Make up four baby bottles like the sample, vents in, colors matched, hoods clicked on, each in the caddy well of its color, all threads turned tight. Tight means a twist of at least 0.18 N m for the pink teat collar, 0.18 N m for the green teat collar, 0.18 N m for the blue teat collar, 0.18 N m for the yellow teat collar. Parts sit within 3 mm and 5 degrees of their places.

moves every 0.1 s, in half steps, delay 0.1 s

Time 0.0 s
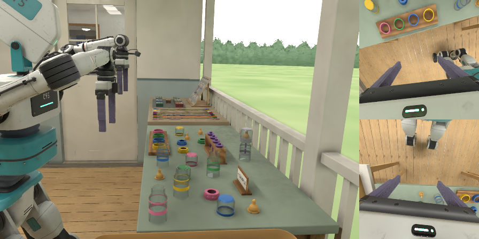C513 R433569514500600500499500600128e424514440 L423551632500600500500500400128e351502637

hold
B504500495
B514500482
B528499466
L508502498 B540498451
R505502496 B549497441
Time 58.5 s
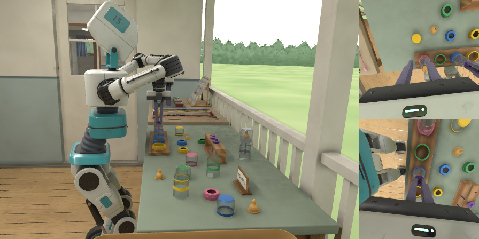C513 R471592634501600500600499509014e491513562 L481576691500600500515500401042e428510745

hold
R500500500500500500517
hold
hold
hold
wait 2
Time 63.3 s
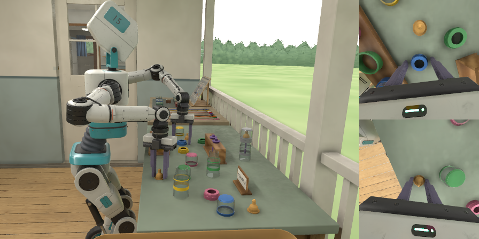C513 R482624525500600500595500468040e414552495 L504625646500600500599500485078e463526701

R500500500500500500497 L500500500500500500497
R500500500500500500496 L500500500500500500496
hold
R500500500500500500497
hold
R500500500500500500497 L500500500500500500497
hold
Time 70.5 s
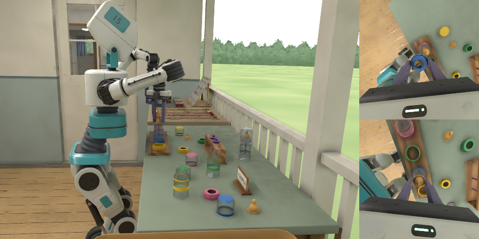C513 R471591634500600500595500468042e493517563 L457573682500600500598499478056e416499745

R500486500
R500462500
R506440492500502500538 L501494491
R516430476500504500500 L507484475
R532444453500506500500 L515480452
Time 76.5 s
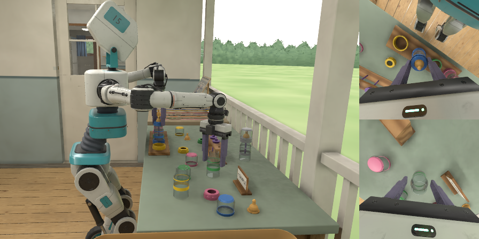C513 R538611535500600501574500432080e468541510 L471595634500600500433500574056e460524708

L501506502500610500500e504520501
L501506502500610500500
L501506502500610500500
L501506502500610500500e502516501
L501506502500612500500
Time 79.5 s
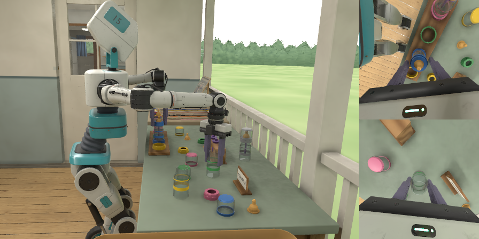C513 R538611535500600500574501432055e468541510 L471595634500600500579500562070e462533709

R500452534500498500500 L500434500e494462495
R493450565498496501500e517478516 L501410502500498500500e490448495
R485454588498494501500e520476519 L512418526500492500500e485456513
R479462594500494500500 L528450565500480500500
R471470597501494502500 L539478593500472500500
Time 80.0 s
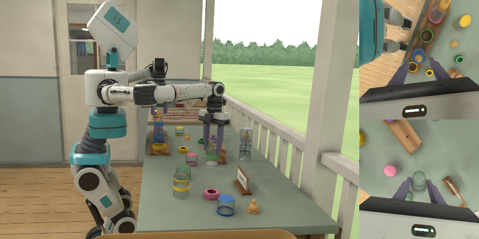C513 R536599550500600500576499435055e472536514 L473576638500600500576500565070e459523713

R465476598501494502500 L541494600501470502500
R463478597502494499500 L543498600502470501500
R460482594 L543500600502470499500e466504561
R458484594501496502500 L541502598502470499500e464506559
R456486595501494502500 L541502600500470500500e466510552
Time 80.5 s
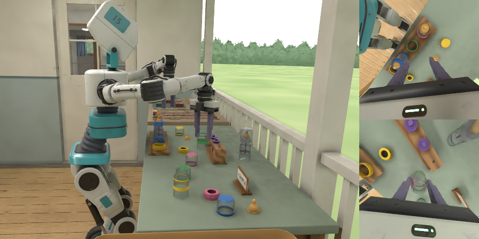C513 R526593577500600500579499438055e479532521 L485575665500600500554501584070e450526731

R456488595502492501500 L543506600500472500500e468510545
R453490594502494501500 L543508600502472499500e470508538
R451492592500494500500e530478551 L542508598502470499500
R451492592500494500500e530478556 L541510598502470499500
R451492592502494501500e529482560 L538516591502472499500
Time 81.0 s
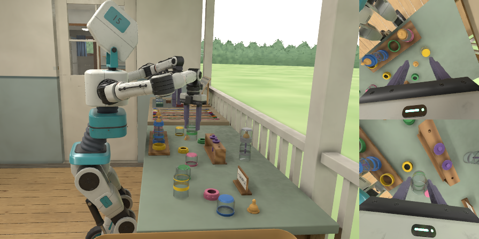C513 R514590602500600499582499443055e487527535 L496576693499600499529501596070e442529742

R448494591502494501500e526482565 L532520576502476499500
R448496589500494500500 L522518552501484498500
R446498590500494500500 L509510522
R444498590
R443500586502494501500
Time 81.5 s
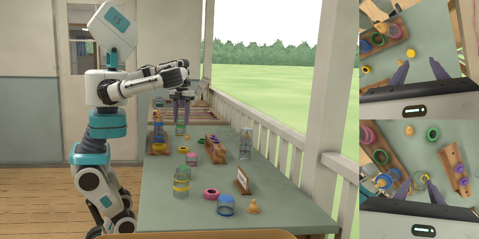C513 R499589628500600499585499448055e494523555 L502580707500600500514500599070e439531745

R440502585502494501500
R438502586502494499500
R435504582500494500500
R430506578500494500500
R429510563502494499500e491492572
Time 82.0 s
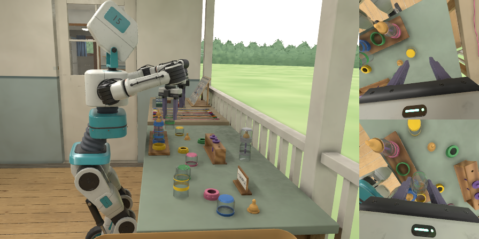C513 R484589648500600499588500452055e495521575 L502580707500600500514500599070e440531744

R433514541e490492551
R451520519502498501500e494500529
R477528507501498502500
R496530501
R500526500
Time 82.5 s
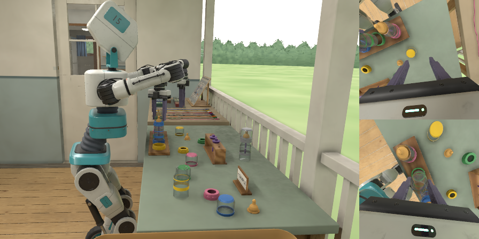C513 R469595659500600500589500455055e494521588 L502580707500600500514500599070e440531744

R500516500
hold
hold
hold
R498506501
R496512501
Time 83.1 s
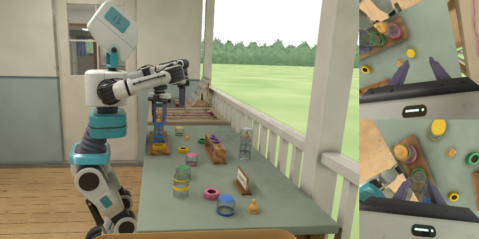C513 R470598659500600500589500455055e494523588 L502580707500600500514500599070e440531745

R496518501
R498520501
R500520500
R500516500502500499500
R500508500
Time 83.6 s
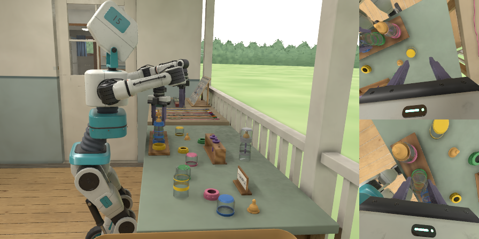C513 R469603659500600500589500455055e494525589 L502580707500600500514500599070e440531745

hold
R500500500
hold
R500502500
R500510500
R500516500500500500517
R500512500
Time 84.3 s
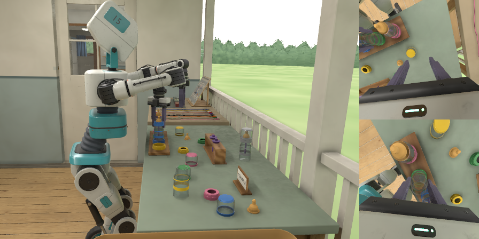C513 R469605659500600500589500455055e495526589 L502580707500600500514500599070e440531745

hold
hold
R500496500
R500484500
R500466500
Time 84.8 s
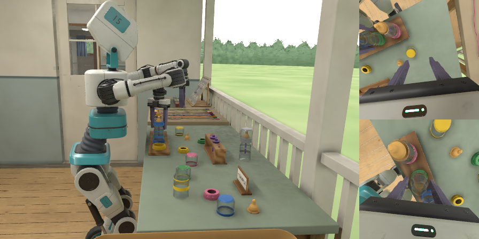C513 R469606659500600500589500455072e495526589 L502580707500600500514500599070e440531745

R500448500
R500438500500500500506 L500500500500492500508
R500440500 L502500499500454500500
R500450500498506501500 L502500499500416500500
R500472500498544501500 L500500500500398500500e501490498
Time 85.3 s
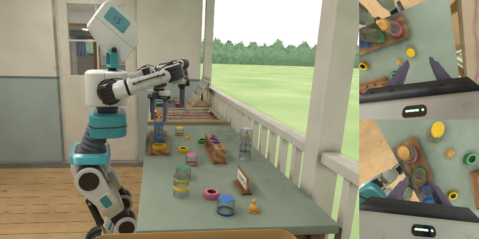C513 R469591659500600501589500455072e493519587 L502580707500600500490500600070e440531744

R500492500500584500500 L500500500500394500500
R500500500500602500500 L501500502500394500500
R500500500500606500500 L500500500500396500500
R501500502500606500500 L500500500500396500500e499488498
R500500500500606500500e485466498 L500498500500394500500
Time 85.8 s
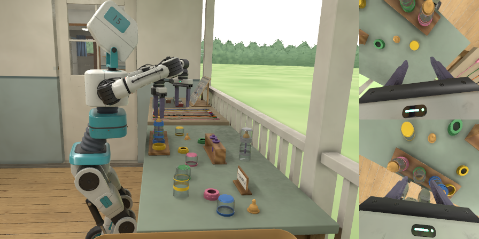C513 R469589659500600500527500404078e490512587 L502580707500600500411500546078e439529744

R500500500500606500500 L498498501500394500500
R500496500501600502500 L500500500500394500500
R499478498502566508500 L500502500500394500500
R499456496506532513500 L500500500500394500500e499490498
R498434488512518517500 L500500500500396500500
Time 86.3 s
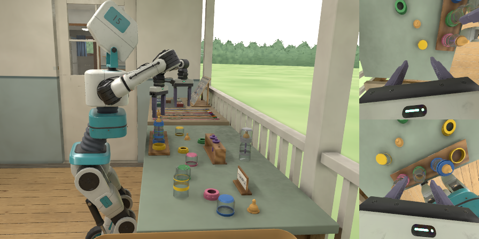C513 R469586659497600502450500414078e488506584 L502580707500600500414500450078e439527744

R499422477515518523500 L499498496500402500500
R502422460516520524500 L492490481500430500500
R506434446517522522500 L484480461500462500500e503480491
R509452433519522521500 L472476435500472500500e506474486
R511474426519520521500 L464480415501470502500e513478479
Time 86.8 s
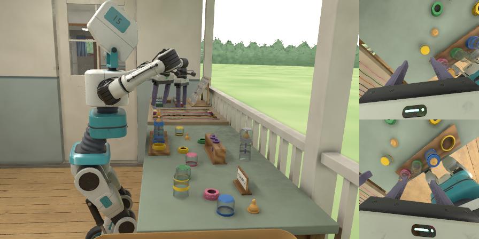C513 R470566649480596520434501425078e488508557 L500577701500600500463500407078e439523742

R514504423519520521500 L461484407498466501500e517478474
R513530427519520521500 L461486407498466501500
R510550438521520521500 L461486407498466501500
R510564451520520519500 L461490407499464502500
R510574464522520516500 L461492407501464502500
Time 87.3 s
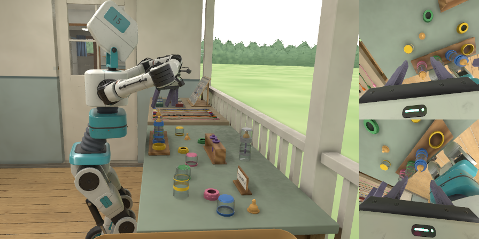C513 R473572630468584544420501440078e480527525 L489573676500600500494500400078e445517734

R507580475524522516500 L461492407500466500500e522468449
R505584482523522514500 L459492406498466501500e519468446
R505584488522522512500 L459494406498464501500e519472444
R505584496524522511500 L461498407498464501500e519474438
R503582503524520511500 L464502409498466501500e516474435
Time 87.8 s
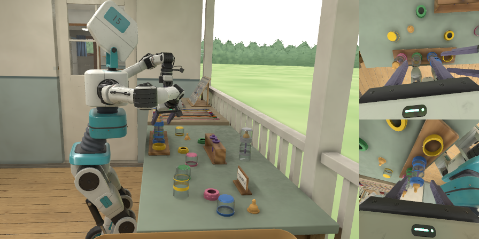C513 R474595625469567567409500458078e466543509 L478571650500600501527501404078e450508717

R492570530517514507500 L467508420498470501500
R483556555509508501500 L473514439498476501500
R480536556 L486526467498486501500
R486520542500502500500 L495532489
R492508521 L500528500
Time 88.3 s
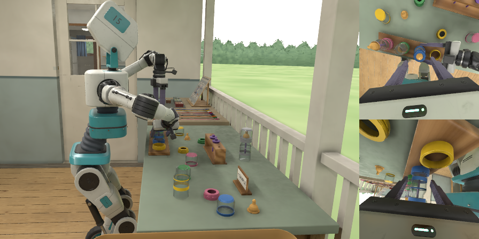C513 R471610635472557577406500466078e472549514 L471576634500600500547500412078e453507707

R498502507 L501520502
L500510500
hold
hold
L500526500
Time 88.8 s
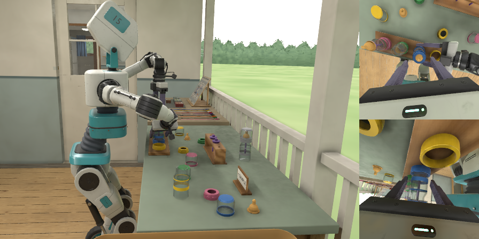C513 R471611636472557577406500466078e473549514 L471579634500600500547500412078e454508707

L500552500
L500562500
L500556500
L500542500
L500526500
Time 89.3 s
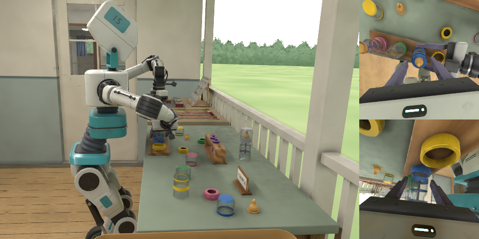C513 R471611636473557577406500466078e473549514 L471593634500600500547500412078e457514707

L500512500
hold
hold
R500500500500500500460 L500500500500500500460
R500500500500500500460 L500500500500500500460
R500500500500500500460 L500500500500500500460
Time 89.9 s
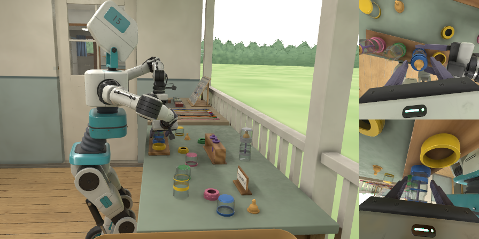C513 R471611636473557577406500466078e473549514 L471595634500600500547500412078e458515707

hold
R500500500500500500460 L500500500500500500460
R500500500500500500490 L500500500500500500460
R500500500500500500490 L500500500500506500490
R500500500500500500490 L500500500500542500490e501502502
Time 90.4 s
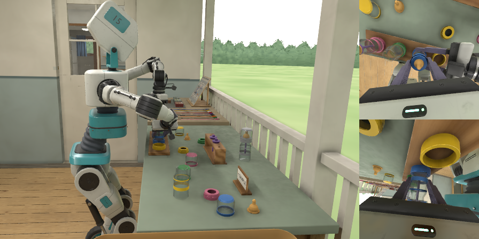C513 R471611636473557577406500466055e473549514 L471595634500600500545500411057e458515707

L500500500500582500490
L500500500500600500500
L500500500500604500500
L500500500500604500500e506520505
L500500500500604500500
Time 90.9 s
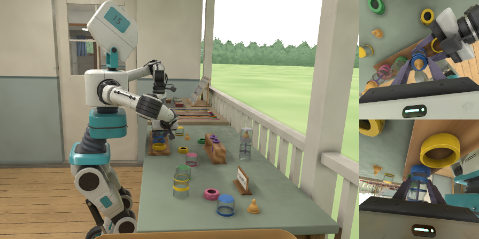C513 R471611636472557577406500466055e473549514 L471595634500600500459500409057e459521708

L500500500500604500500
L500500500500604500500e505518503
L499500498500604500500
L499500498500602500500
L499500498498602501500e503516503
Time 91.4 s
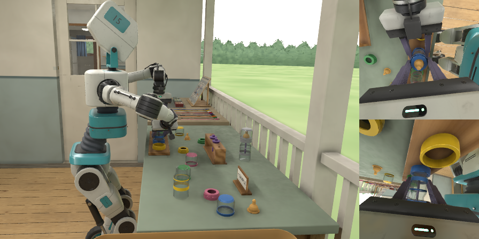C513 R471611636472557577406500466055e473549514 L471595634500600501401500483057e461526708

L499500498498604501500
L499500498500604500500
L499500498500604500500
L498500499498604501500e502512499
L498500499498604501500
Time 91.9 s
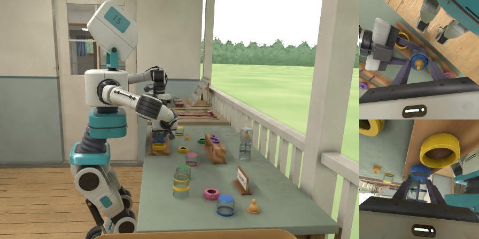C513 R470611636472557577406500466055e473549514 L472595634500600500431500572057e462531708

L498500499501604502500
L498500499501604502500
L498500501501604502500e502512499
L498500501501604502500
L498500501501602502500
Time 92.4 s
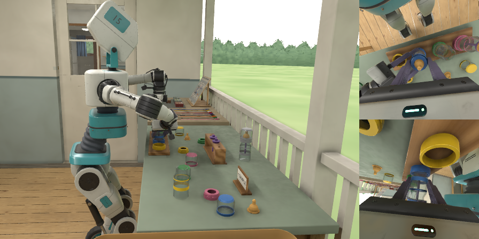C513 R470610636472557577406500466055e473549514 L472595634500600500522500597057e462534708

L498500501501596502513
L498500501500560500500e500502500
L498500501500522500500
hold
hold
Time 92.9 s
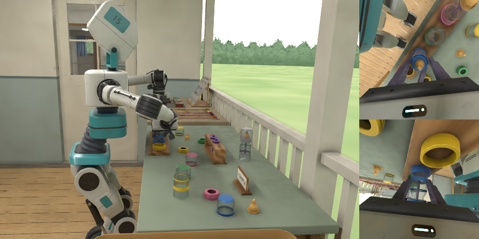C513 R471611636473557577406500466055e473549514 L471595634500600500564500577070e462536708

hold
L501500502501492502500
L501500502500456500500
L500500500500416500500
L500500500500400500500e498486501
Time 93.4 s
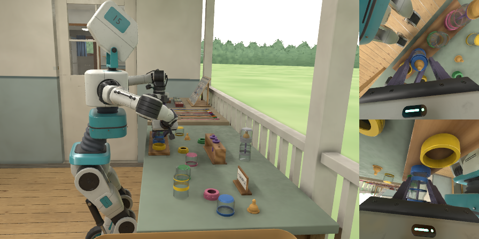C513 R471611636473557577406500466055e473549514 L471595634500600500536500593070e462535708

L500500500500396500500
L500500500500396500500
L500500500500396500500
L500500500500396500500e498482499
L500500500500398500500
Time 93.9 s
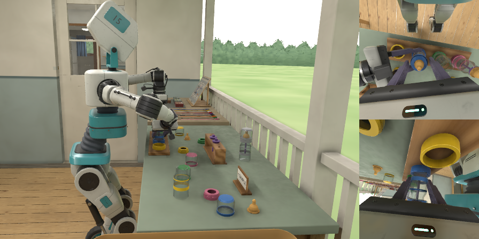C513 R471611636473557577406500466055e473549514 L471595634500600500442500581070e462531709

L500500500500398500500
L500500500500396500500e498486499
L500500500500396500500
L500500500500398500500e496480499
L500500500501398502500
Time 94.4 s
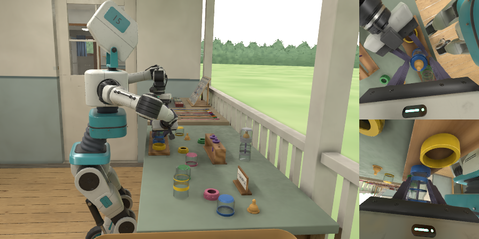C513 R471611636472557577406500466055e473549514 L471596634500600500400500497070e461527708

L500498500500396500500
L498500501500396500500
L500500500500396500500e494476500
L500500500500396500500
L500500500500398500500
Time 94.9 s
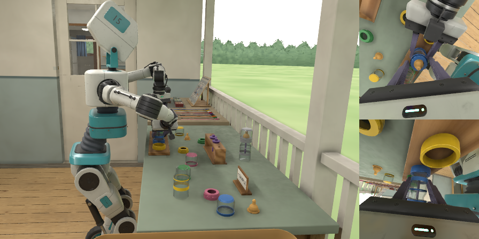C513 R471611636472557577406500466055e473549514 L471595634500600500447501415070e460522708

L500500500498398501500
L500500500498396501500e493476496
L500500500500396500500
L500500500500404500500
L500500500500440500500
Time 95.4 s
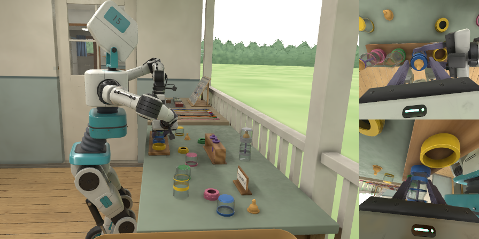C513 R471611636473557577406500466055e473549514 L471596634500600500539500408070e458516707

hold
hold
L500500500500500500460
L500500500500500500460
L500500500500500500460
hold
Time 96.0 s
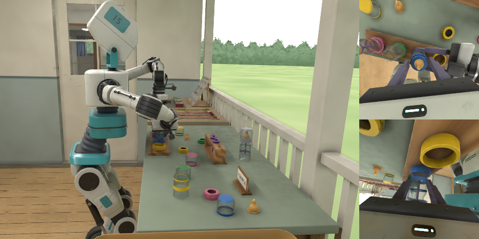C513 R471611636472557577406500466055e473549514 L471595634500600500547500412059e458516707

L500500500500500500490
L500500500500500500490
L500500500500500500490
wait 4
R500500500500500500504 L500500500500546500504
L500500500500590500500e506518505
L500500500500606500500
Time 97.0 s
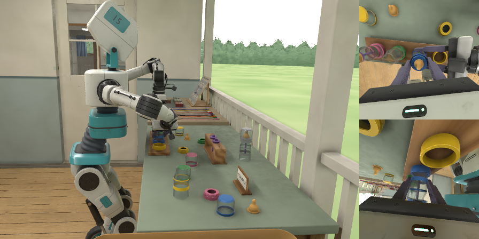C513 R471611636473557577406500466055e473549514 L471595634500600500516500401057e458518707

L500500500500606500500
L500500500500606500500e506520505
L500500500500606500500
L500500500500606500500
L500500500500606500500
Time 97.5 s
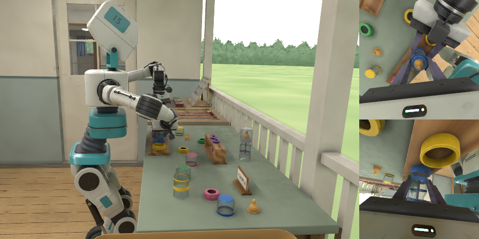C513 R471611636472557577406500466055e473549514 L471596634500600500425500434057e460524708

L500500500500606500500e504516499
L499500498500608500500
L499500498500608500500
L499500498500606500500e504514499
L500500500500606500500
